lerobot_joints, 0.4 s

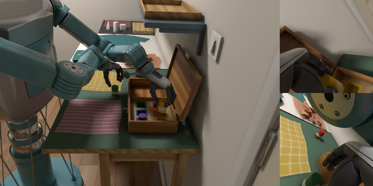R joints 72 -8 -97 91 26 -56 57, 370 228 76, 10 15 -98, 54 82 18, 45, tips 15 17 124, 21 77 125, 4 77 125. L joints 55 12 -51 85 17 -68 35, 618 30 109, 17 -5 -98, -94 28 -18, 26, tips 15 -25 124, 22 -65 125, 4 -68 125. Torso joints 291. Base. Camera 618 -725 583, -11 86 -50, 99 15 5
{"right_j1.pos": 71.9, "right_j2.pos": -7.9, "right_j3.pos": -97.3, "right_j4.pos": 90.5, "right_j5.pos": 26.0, "right_j6.pos": -56.1, "right_j7.pos": 57.1, "right_grip.pos": 47, "right_thumb_x.pos": 15.3, "right_thumb_y.pos": 16.7, "right_thumb_z.pos": 124.2, "right_index_x.pos": 21.5, "right_index_y.pos": 77.2, "right_index_z.pos": 125.4, "right_middle_x.pos": 4.0, "right_middle_y.pos": 77.2, "right_middle_z.pos": 125.2, "left_j1.pos": 55.1, "left_j2.pos": 11.8, "left_j3.pos": -50.6, "left_j4.pos": 84.9, "left_j5.pos": 16.8, "left_j6.pos": -67.8, "left_j7.pos": 35.1, "left_grip.pos": 27, "left_thumb_x.pos": 14.6, "left_thumb_y.pos": -25.4, "left_thumb_z.pos": 124.4, "left_index_x.pos": 21.5, "left_index_y.pos": -64.6, "left_index_z.pos": 125.4, "left_middle_x.pos": 4.1, "left_middle_y.pos": -68.0, "left_middle_z.pos": 125.4, "t1.pos": 291.0, "forward.pos": 0.0, "left.pos": 0.0, "turn_left.pos": 0.0}

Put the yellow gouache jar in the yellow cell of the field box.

{"right_j1.pos": 72.1, "right_j2.pos": -7.8, "right_j3.pos": -97.2, "right_j4.pos": 90.8, "right_j5.pos": 26.1, "right_j6.pos": -56.2, "right_j7.pos": 57.1, "right_grip.pos": 48, "right_thumb_x.pos": 15.6, "right_thumb_y.pos": 16.3, "right_thumb_z.pos": 124.2, "right_index_x.pos": 21.4, "right_index_y.pos": 77.2, "right_index_z.pos": 125.4, "right_middle_x.pos": 4.0, "right_middle_y.pos": 77.7, "right_middle_z.pos": 125.2, "left_j1.pos": 58.4, "left_j2.pos": 12.2, "left_j3.pos": -59.8, "left_j4.pos": 79.6, "left_j5.pos": 17.8, "left_j6.pos": -61.4, "left_j7.pos": 42.2, "left_grip.pos": 11, "left_thumb_x.pos": 16.6, "left_thumb_y.pos": -43.4, "left_thumb_z.pos": 119.4, "left_index_x.pos": 20.5, "left_index_y.pos": -54.9, "left_index_z.pos": 122.5, "left_middle_x.pos": 4.1, "left_middle_y.pos": -61.0, "left_middle_z.pos": 123.4, "t1.pos": 289.9, "forward.pos": -0.1, "left.pos": 0.0, "turn_left.pos": 0.0}
